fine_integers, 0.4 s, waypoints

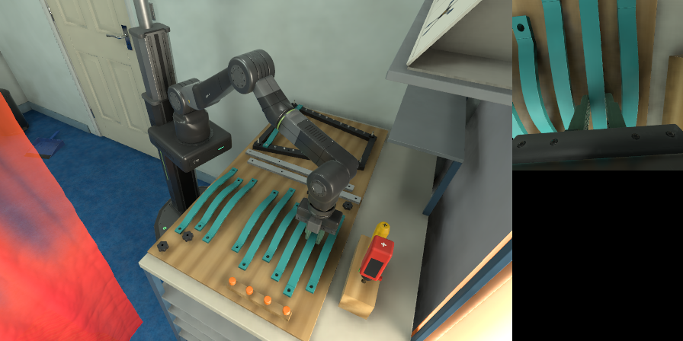R 768 -71 41, -1 0 -100, 95 30 0, 22. Base. Camera 1010 -538 745, -53 52 -67, 69 72 1
76793,-7054,4080,-18540,-25306,41,2168,0,0,0

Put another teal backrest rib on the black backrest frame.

76745,-6995,6237,-18546,-25320,12,26,2,-11,-3
